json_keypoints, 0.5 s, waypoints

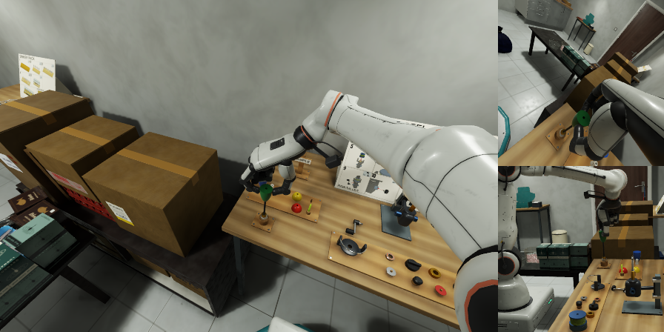R 408 299 149, -5 3 -100, -30 95 4, 17, tips 24 39 154, 24 92 156, 9 64 89, -15 60 80, -31 59 73. Camera 19 190 607, 70 29 -66, 39 -92 0
{"arm": {"points": [414.6, 296.0, 268.7, 413.8, 281.4, 148.2, 402.9, 316.8, 149.7], "thumb": [24.3, 39.4, 154.4], "index": [24.5, 91.9, 155.8], "middle": [8.7, 63.6, 89.2], "ring": [-14.6, 60.5, 79.7], "little": [-31.3, 59.1, 72.5]}}

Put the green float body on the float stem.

{"arm": {"points": [413.7, 295.6, 252.3, 410.8, 288.3, 132.0, 404.3, 309.1, 132.9], "thumb": [24.8, 44.3, 152.9], "index": [25.3, 86.7, 153.9], "middle": [8.8, 62.8, 89.1], "ring": [-14.8, 60.3, 79.9], "little": [-30.5, 58.7, 72.4]}}
